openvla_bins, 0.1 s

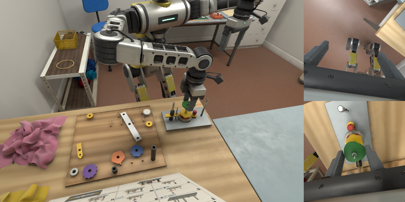R 153 11 646, -2 71 70, 16 70 -70, 47. L 363 -259 719, -2 71 71, -84 37 -40, 110. Base. Camera 571, 2 -71 -71

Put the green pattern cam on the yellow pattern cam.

128 135 136 128 128 128 86 128 128 128 128 128 128 255 128 128 128
